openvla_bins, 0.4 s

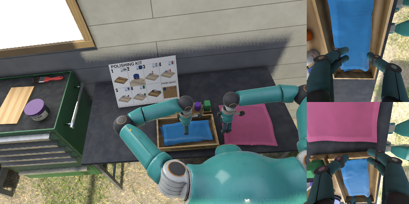R 382 127 1132, 12 58 80, 0 81 -59, 44, tips 0 -31 146, 12 30 147, -12 30 147. L 177 143 1149, 12 58 80, 0 81 -59, 43, tips 0 31 146, 12 -30 146, -12 -30 147. Base. Camera 1141, -12 -58 -81

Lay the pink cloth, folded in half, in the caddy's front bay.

203 116 136 129 129 130 88 128 128 128 128 128 128 128 128 128 201 113 139 127 130 132 87 128 128 128 128 128 128 128 128 128 128 128 128
